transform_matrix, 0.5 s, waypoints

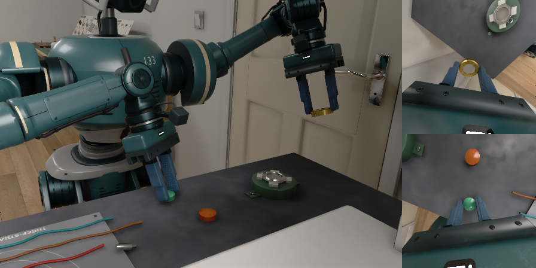R 367 -16 19, 28 19 -94, 56 -83 0, 29. L 417 320 152, 32 8 -94, -89 -30 -33, 45. Base. Camera 910 -293 336, -80 51 -32, 53 85 3
right matrix: 0.783 0.555 0.282 0.367 0.523 -0.832 0.186 -0.016 0.337 0.002 -0.941 0.019; gripper: 0.029
left matrix: 0.311 -0.894 0.322 0.417 -0.950 -0.301 0.081 0.320 0.025 -0.331 -0.943 0.152; gripper: 0.045
base: 0.000 0.000 0.000

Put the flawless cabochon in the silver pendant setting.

right matrix: 0.782 0.555 0.284 0.370 0.522 -0.832 0.188 -0.007 0.340 0.001 -0.940 0.056; gripper: 0.025
left matrix: 0.311 -0.894 0.322 0.417 -0.950 -0.301 0.081 0.320 0.024 -0.332 -0.943 0.152; gripper: 0.039
